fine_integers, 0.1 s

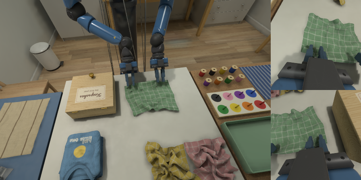R 371 -18 41, 71 -1 -70, -1 -100 0, 23. L 370 158 42, 72 0 -70, 0 -100 0, 22. Base. Camera 826 -25 609, -58 4 -81, 12 99 -4
37073,-1823,4069,28927,-90,12122,2259,36989,15792,4154,-28920,-50,-12181,2223,0,0,0

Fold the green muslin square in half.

36510,-1796,4744,29354,-126,11207,2259,36504,15777,4765,-29340,-59,-11175,2223,3,21,3
